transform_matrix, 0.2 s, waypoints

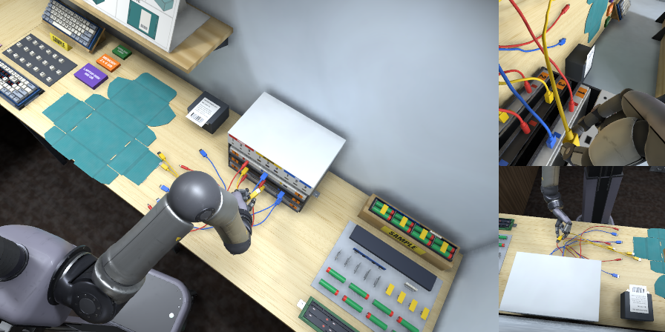R 454 -339 173, 71 -39 -59, 49 87 1, 3, tips 13 29 103, 14 51 105, 6 38 53, -8 36 47. Base. Camera 81 -424 1130, 44 12 -89, 36 -93 5
matrix: -0.514 0.485 0.707 0.454 0.290 0.874 -0.389 -0.339 -0.807 0.005 -0.590 0.173; gripper: 0.003; thumb: 0.013 0.029 0.103; index: 0.014 0.051 0.105; middle: 0.006 0.038 0.053; ring: -0.008 0.036 0.047
base: 0.000 0.000 0.000

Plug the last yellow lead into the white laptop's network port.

matrix: -0.655 0.372 0.658 0.467 0.258 0.928 -0.268 -0.374 -0.710 -0.005 -0.704 0.173; gripper: 0.000; thumb: 0.014 0.036 0.101; index: 0.015 0.043 0.102
